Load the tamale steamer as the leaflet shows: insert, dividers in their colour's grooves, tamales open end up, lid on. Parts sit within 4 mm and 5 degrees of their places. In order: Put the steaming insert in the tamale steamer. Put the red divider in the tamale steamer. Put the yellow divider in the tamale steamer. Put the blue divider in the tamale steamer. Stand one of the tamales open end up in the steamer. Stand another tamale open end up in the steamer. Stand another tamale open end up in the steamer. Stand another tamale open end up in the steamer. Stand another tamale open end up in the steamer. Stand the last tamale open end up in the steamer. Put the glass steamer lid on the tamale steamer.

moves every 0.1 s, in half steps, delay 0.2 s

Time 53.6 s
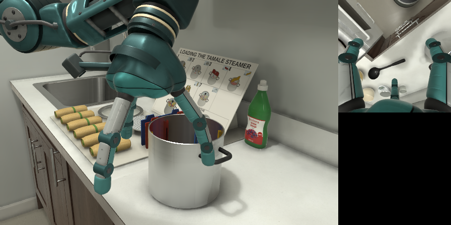C521 R495546341500600500554500584148t500416653i573542653m427542653e446507380

hold
R508504501502506498500t500506500i495497500m505497500
R520512501503514494500t500512500i490494500m510494500
R533522502504526485500t500511500i490494500m510494500
R541530507505538477500t500509500i491495500m509495500
R546532512505548473500t500506500i491495500m509495500
R547532518506556469500t500505500i491495500m509495500
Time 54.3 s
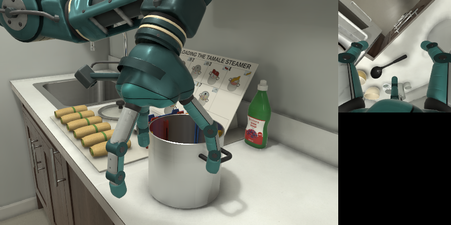C521 R501551342510599502569491572126t500428653i562536653m438536653e447501379

R546530524508560469500t500505500i491495500m509495500
R542530529508562471500t500507500i491495500m509495500
R540526531508564471500t500508500i491495500m509495500
R537524533510566472500t500508500i490494500m510494500
R535520534513566476500t500508500i490494500m510494500
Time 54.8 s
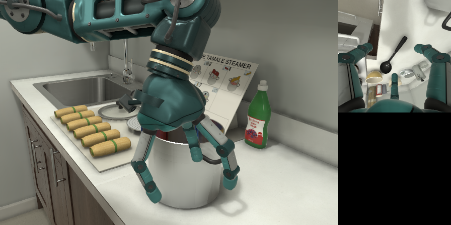C521 R514559348536593495591466525099t500439653i548528653m452528653e448501380

R531516536513566478500t500508500i490494500m510494500
R525512539514566480500t500508500i490494500m510494500
R520508542514566482500t500508500i489494500m511494500
R514504543516564482500t500511500i495497500m505497500
R508502545516564484500t500512500i495497500m505497500
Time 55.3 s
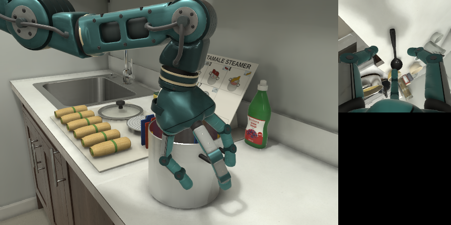C521 R522563358546586479579449466068t500451653i533519653m467519653e447508385

R502498544518564485500t500513500
R496492547519562487500t500504499i492495498m508495498
R488488550521562489500t500513495i481489492m519489492
R481484553523560491500t500505499i497498499m503498499
R475482556523560493500t500501501i506504502m494504502
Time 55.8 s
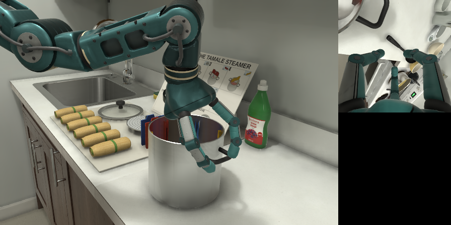C521 R522562371540585467538451421041t500466652i523513651m477513651e443519392

R471482558526560495500
R470484562526558497500t500497501
R466488565528558498500
R462490567528558498500
R463490569530556498500
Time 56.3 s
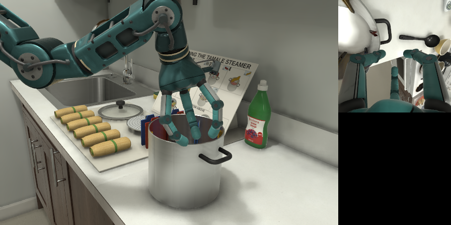C521 R514557387526591469487471405049t500467652i528516653m472516653e438528399

R463490571530556500500
R461492570532556500500
R462494567530552500500
R466494561528546500500
R472496548524538501500
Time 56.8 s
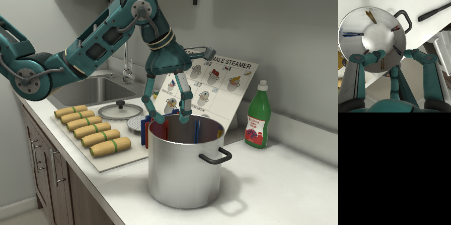C521 R504555406515598485440497420050t500467652i528516653m472516653e432537405

R480498535516526500500
R490498519510516501500
hold
hold
hold
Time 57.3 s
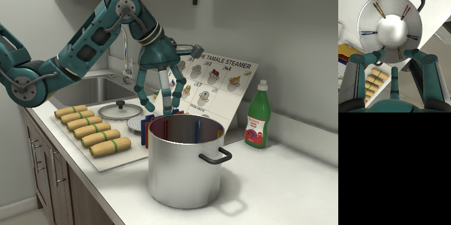C521 R500554415513599496424507435050t500467652i528516653m472516653e428541408

R498500500 B500500504
R498500500 B501500514
B502500528
R501500504 B503500542
B503500554
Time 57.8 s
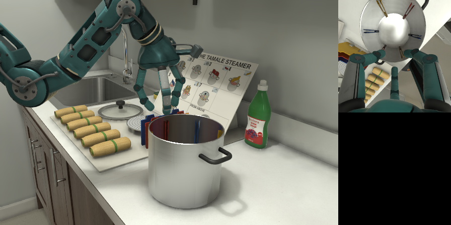C521 R499554420513599496427507432050t500467652i528516653m472516653e428541411

R499500504 B504500564
B504500570
B505500574
B505500575
R498500502 B505500573
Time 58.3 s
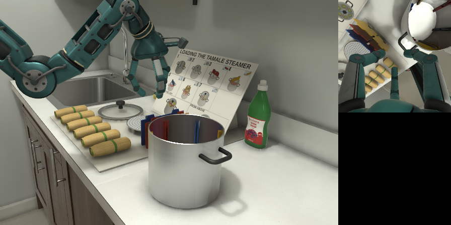C521 R489554454513599499445507417050t500467652i528516653m472516653e423541428

R500500502 B504500569
B504500561
B503500552
B502500540
R501500496 B502500527
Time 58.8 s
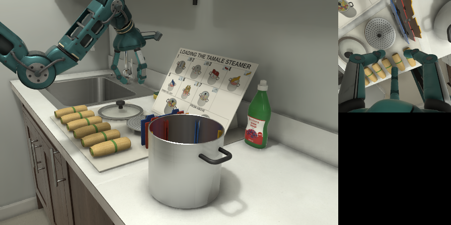C521 R472554486513599502467507406050t500467652i528516653m472516653e413541445

B501500512
R502500498
hold
hold
hold
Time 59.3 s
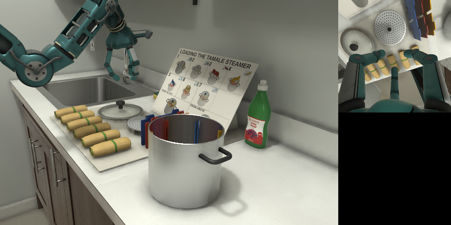C521 R468554491513599503472507404050t500467652i528516653m472516653e411541447

hold
hold
R500506500e500508500
R500522500e500522500
R500538500e500536500
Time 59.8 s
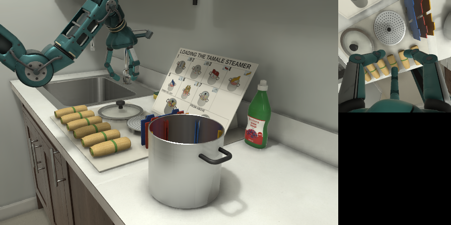C521 R468555491513599503471507404050t500467652i528516653m472516653e411541447

R500548500e498544498
R500552500e496546497
R500548500e498544498
R500542500e500542500
R500538500e500542500
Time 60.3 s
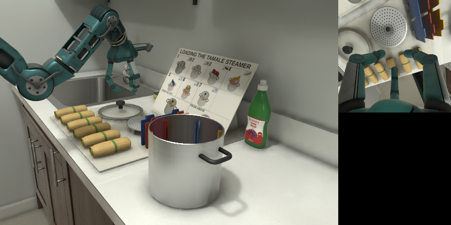C521 R468567491513599503471507404050t500467652i528516653m472516653e410552447

R500534500e502538502
R500522500e506530503
hold
hold
hold
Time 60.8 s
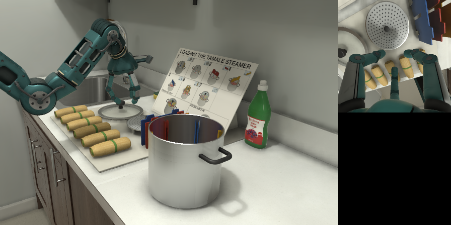C521 R468574491513599503471507404050t500467652i528516653m472516653e411561447

hold
hold
R511506511500504500500
R525510523500510500500
R543514537500516500500
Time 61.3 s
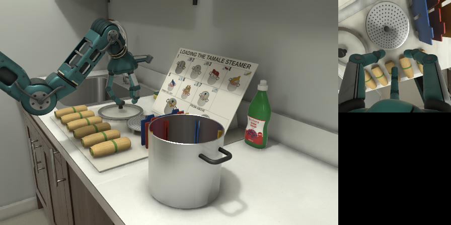C521 R469575492513599503470507405050t500467652i528516653m472516653e412560448

R554518545500520498500
R555524547500522498500
R548528542500520498500
R529530524502514498500
R511530509
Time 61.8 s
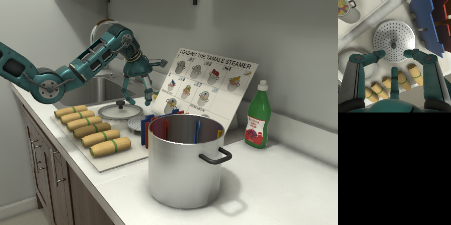C521 R482581503513599500454506411050t500467652i528516653m472516653e416553454

R500520500
hold
R500500500
hold
R500502500t500502500i497498500m503498500
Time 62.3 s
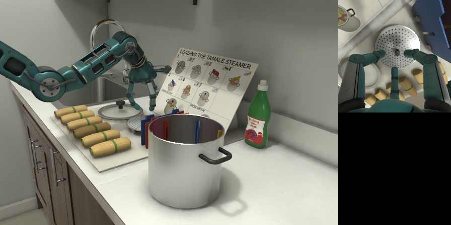C521 R483585504514599500452507412050t500467652i528516653m472516653e416553454

R501514494t500508500i495497500m505497500
R505526489t500507500
R502536488i495497500m505497500
R503538492t500501500i499499500m501499500
R501536496t500508498i489494496m511494496
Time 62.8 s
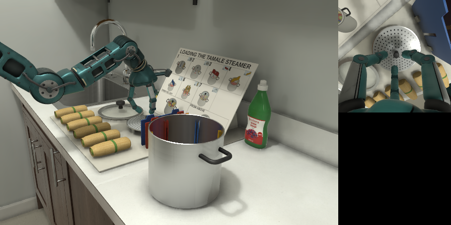C521 R484589502514599500452507412037t500474652i524514653m476514653e415555453

R500530500t500502500i498499500m502499500
R500518500t500505498i492496497m508496497
Rt500511495i485492493m515492493
Rt500499501i502501501m498501501
hold
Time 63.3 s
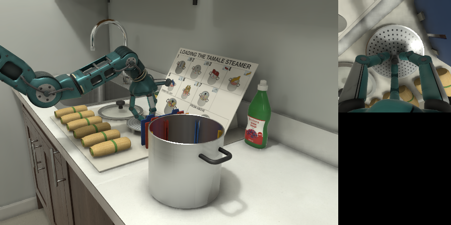C521 R484596502514599500452507412018t500481650i514508649m486508649e414557452

Rt500496502i503502502m497502502
Rt500506498i492495497m508495497
Rt500513494i482490491m517490491
Rt500502501i499500501m501500501
Rt500497502i502501502m498501502
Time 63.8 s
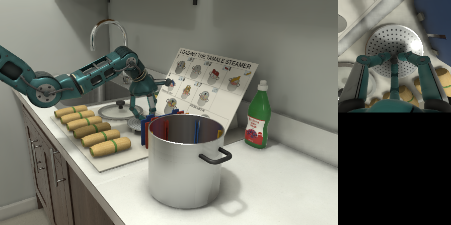C521 R484596502514599500452507412014t500483650i512507650m488507650e414557452

Rt500504499i495497498m505497498
Rt500511494i486492491m514492491
Rt500515493i482490489m518490489
R500496500
R498474500i485491491m516491491
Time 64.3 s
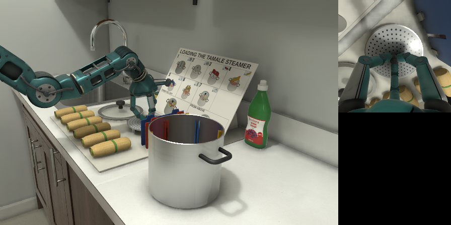C521 R484596502514599500452507412012t500484651i511506650m488507650e413557452

R498448498
R497422496499498506500
R499404490498494514500
R503388473498490518500
R509384448500490516500
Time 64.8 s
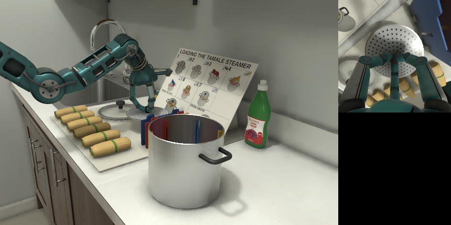C521 R483581501509600500454504411012t500484651i511506650m489507650e418551453

R525400416500492512500
R538422392499496508500
R547442379499498506500
R552452374
R551460370498502500500
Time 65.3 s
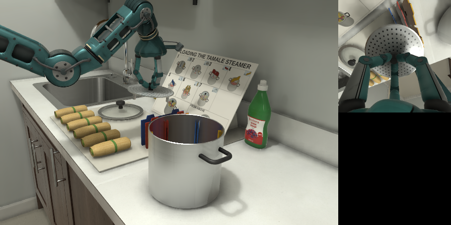C521 R490557478500600500459500409012t500484651i511506650m489507650e433538444

R549466370
R545472369500504498500
R543474367500504498500
R541480366499506496500
R539484368501506492500
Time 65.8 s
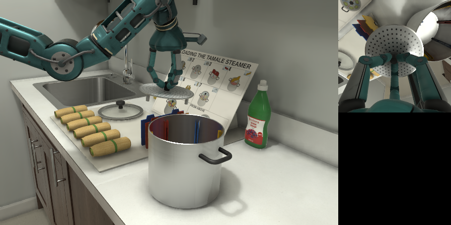C521 R503549443500600500457500410012t500484651i511506650m489507650e441529424

R535496380500506486500
R529506397500506482500
R516522437500504484500
R507530473501502490500
R501522496
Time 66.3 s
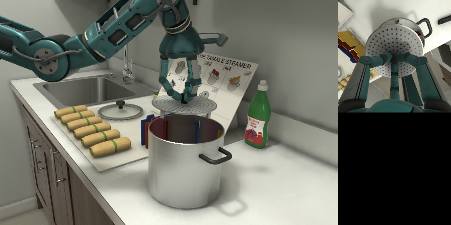C521 R512549414512599500452506412012t500484651i511506650m489507650e441528407

hold
R498500502
hold
hold
hold
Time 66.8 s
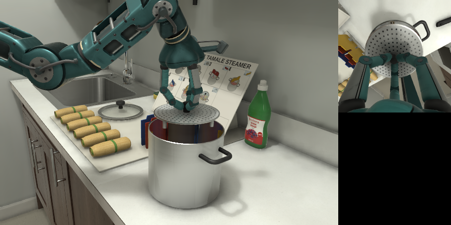C521 R512553413514599500452507412012t500484651i511506650m489507650e440530406

hold
R500498500
R500506498
R499522496503500504500
R499538496505500505500
R502544498
R500550500
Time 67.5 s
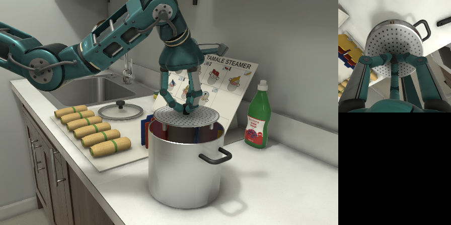C521 R512556413512599501452507413012t500484651i511506650m489507650e439531406

R498554500
R498560502500500498500
R498570500
R498578500497500496500
R498584500
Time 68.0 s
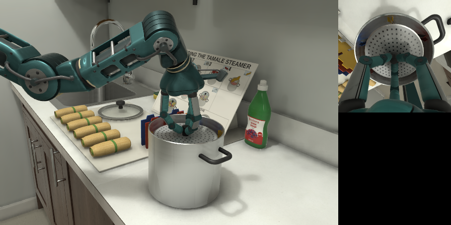C521 R512571413512599502452508413012t500484651i511506650m489507650e436539406

R498580502497500496500
R498566500
R498550500
R500536500
R500524500
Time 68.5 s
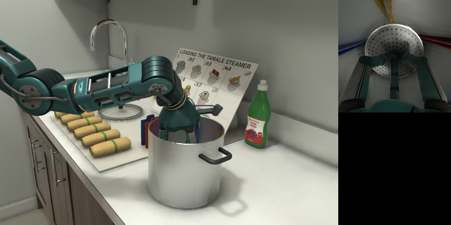C521 R512592413514599500452507412012t500484651i511506650m489507650e431546408

hold
hold
hold
hold
R498500500t500510495i489493494m512493493
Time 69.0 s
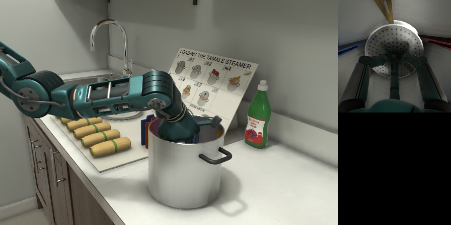C521 R512596413514599500452507412012t500484651i511506650m489507650e431546408

Rt500503498i496498498m504498498
Rt500499500i501500500m499500500
R500496500t500499500
R500492500
R500482500
R500462500
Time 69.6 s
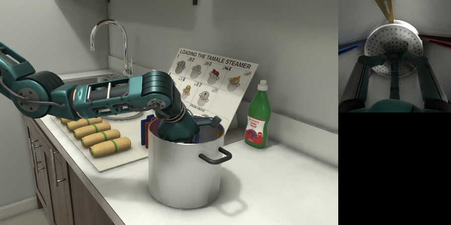C521 R512596413514599500452507412016t500482651i513507651m487508651e431546408

R500440500
R500414500t500499501i503502501m497502501
R500394500i504502502
R500384502t500498501i504502502m496502502
R497388508500500500500i503502501
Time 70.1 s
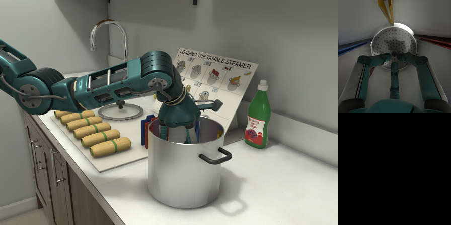C521 R512580413514599500452507412017t500482652i513508651m486508651e434542407

R483416537501502496500m498501501
R467450569501502492500
R457484599
R457500617500498502500
R462512624501496510500
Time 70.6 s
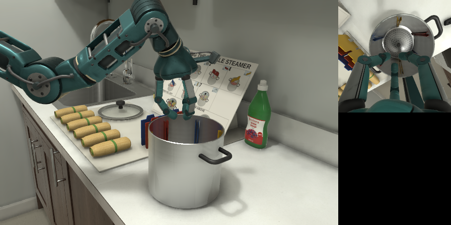C521 R508558423519598501452510413023t500480652i517510652m483510652e434542414

R468520621500494514500
R469526619500494514500
R469528615500494514500
R471532603498492514500
R479536583498494514500
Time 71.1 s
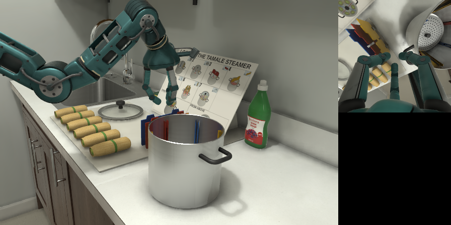C521 R498563456509600501455505411023t500480652i517510652m483510653e432544432

R488538550499496510500
R496536517
R498522500
R498508498
hold
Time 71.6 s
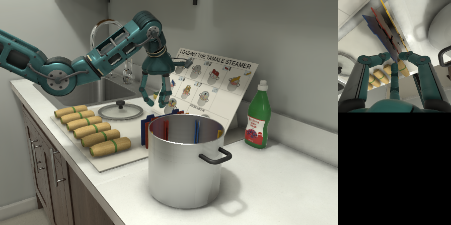C521 R494572471500600500458500409023t500480652i517510652m483510653e430545438

hold
hold
hold
R504516497t500502500i499499500m501499500
R505534495t500504498i495497498m506497497
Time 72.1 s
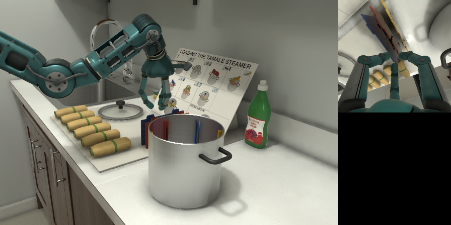C521 R494572471500600500458500409023t500480652i517510652m483510653e430545438

R503542496t500502500i499499500m502499500
R502542498500498500500t500502499i498499499m503498499
R500540498t500507498i492495496m509495496
R500532498t500499500i501500500m501500500
R500518500t500504498i494497497m506497497
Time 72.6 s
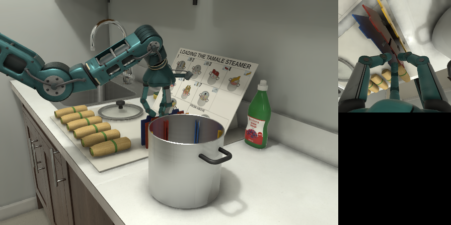C521 R495582470500600500459500409017t500483651i514508651m486508652e428548437

Rt500508496i489494494m510494494
Rt500512494i486492492m515492491
Rt500508496i488493493m512493493
Rt500507496i487492492m512493492
Rt500511494i482490488m516491488
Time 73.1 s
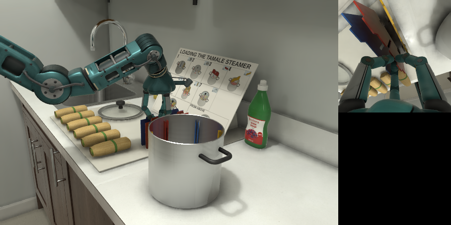C521 R495585470500600500459500409002t500491648i509505649m493504648e427549437

R500496500i481489488m517490488
R500476500i481489487m517490487
R500452500
R500428500
R500410500500498500500
R502400500498488498500
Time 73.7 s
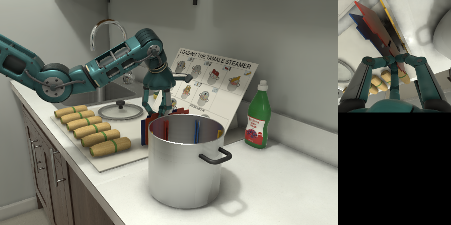C521 R495578470500600500459500409000t500492648i509505649m494504648e430546438

R508400497494474497500
R519418493491454493500
R533440488490440487500
R542466482490434485500
R549486477490434485500
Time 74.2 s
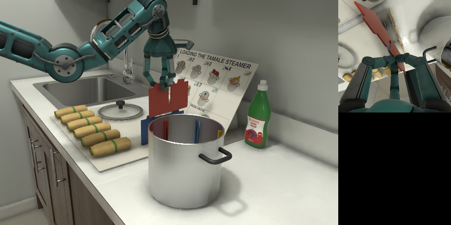C521 R498554469505600496483497401000t500492648i509505649m494504648e439529439

R551500475490436483500
R551506475491438479500
R549508473491442479500
R547506472491442477500
R546504470491442475500
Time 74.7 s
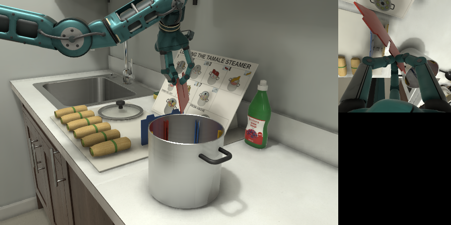C521 R512553462524597495540485409000t500492648i509505649m494504648e444515436

R544500466490442473500
R542496464488442471500
R540492465488440471500
R538488465488440471500
R535482463488440469500
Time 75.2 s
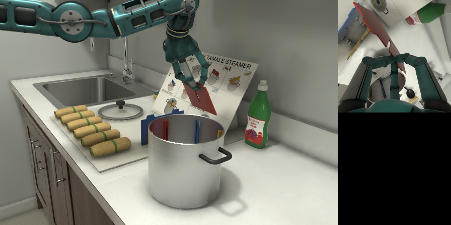C521 R524553454547588505574464444000t500492648i509505649m494503648e446507431

R527480462488438469500
R523474463488438471500
R515468462486438474500
R509462462487438476500
R502458466485436476500
